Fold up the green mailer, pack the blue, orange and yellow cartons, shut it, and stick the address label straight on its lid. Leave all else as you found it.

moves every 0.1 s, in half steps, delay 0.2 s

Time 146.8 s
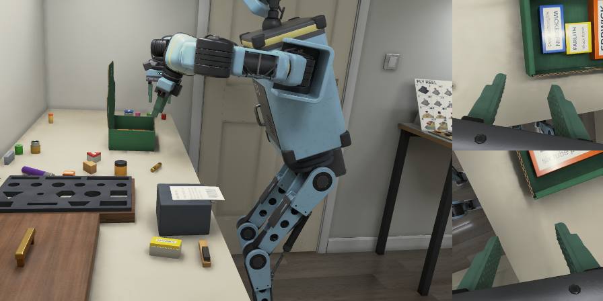C516 R437577666502598483400501494064e473530741 L446574593468594512518494598050e494519517

R409462511462492496497 L442474460513558518496e538510466
R412460507464494498500 L444474460513556518500e526516478
R416464502468494499497 L447478463513552518497
R426472496470494497500 L453482466511548516500e503534496
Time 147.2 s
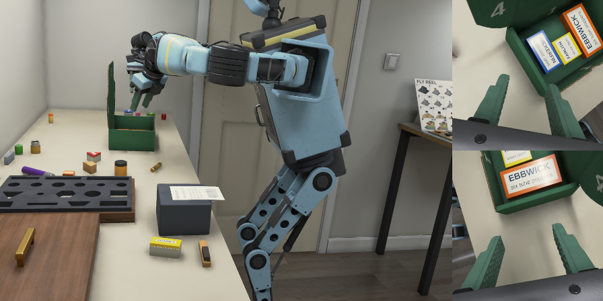C516 R416568668508589455401503488058e473532740 L433569584466587537559489580043e503522508

R433472491472496497497 L457480468509546516497e490542509
R442476492478498498500 L458482475509544516500
R453480492482498499497 L459482481510542514500
R461490491486498498500 L458486485508540512500
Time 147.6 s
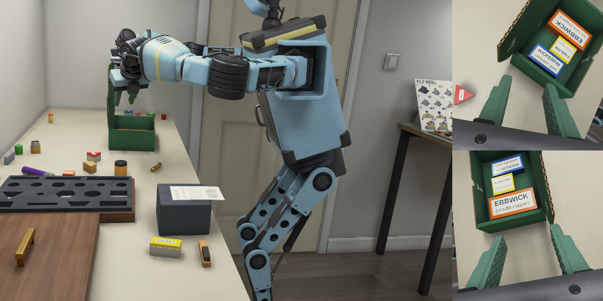C516 R400561667512577437401502483052e467532728 L422564576473579556584491553037e504529507

R475494494492498499497 L455484488508538513500
L459484493508536513500
R500500502500502502497 L474490500505522509497
L491496503502508502500
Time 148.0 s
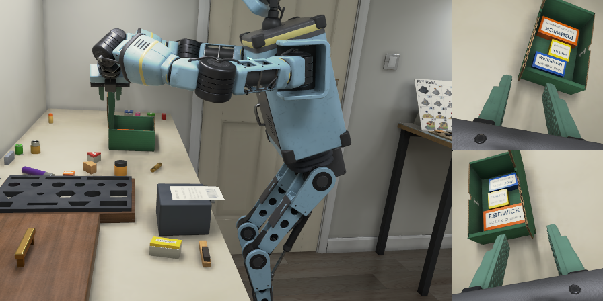C516 R394559665514571431402501481046e462528712 L413561573485572568597497525037e496532515

R502500502500500500497
hold
R498500498500500500497
hold
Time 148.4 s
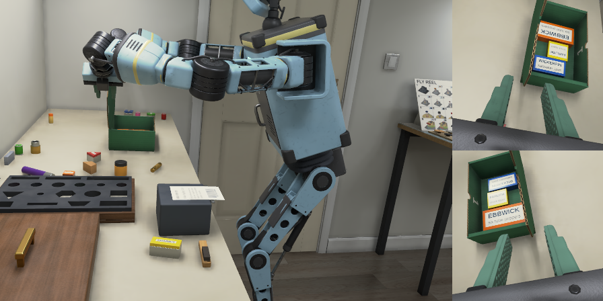C516 R394559666514571431402501482040e463528714 L411560573488571570598499518034e492532520

hold
hold
hold
R502512490 L496510511
R504524478 L494524525
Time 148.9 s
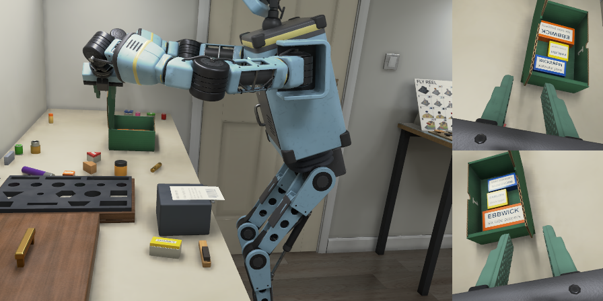C516 R394559665513571430402501482037e463528713 L411560573488571570598499518034e492532519

R505534468 L492536535
R506538465 L491538539
R505536468 L494534535
R504528474 L495526530
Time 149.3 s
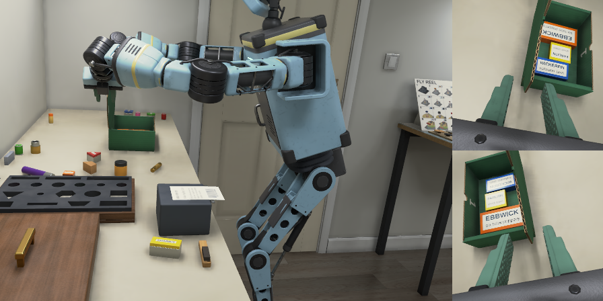C516 R395564661513571431402501482037e463531713 L410564578488571570598499518034e490534522

R502514486 L497516516
hold
hold
R502500500500500500463 L500498500500500500465
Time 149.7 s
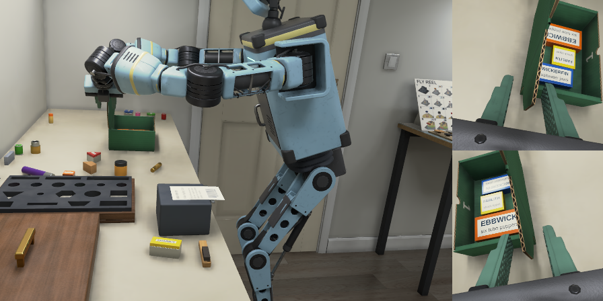C516 R395570656513571430402501482037e463535712 L408570584488571570598499518034e489537524

hold
R500500500
hold
hold
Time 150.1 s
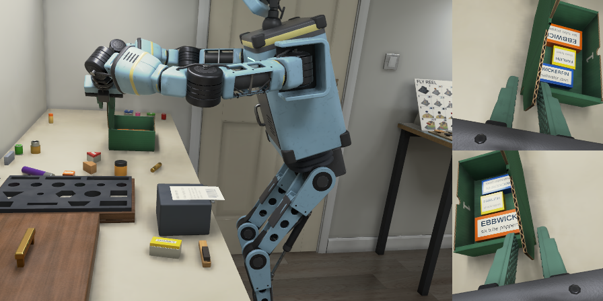C516 R396570656513571430402501482017e463535712 L408570584488571570598499518016e489537525

hold
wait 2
R502500500500510500500e506502534 L504500501500490502500e511496482
R506500501502522500500 L506500501500480502500
R512500502502532498500 L511500504500468502500
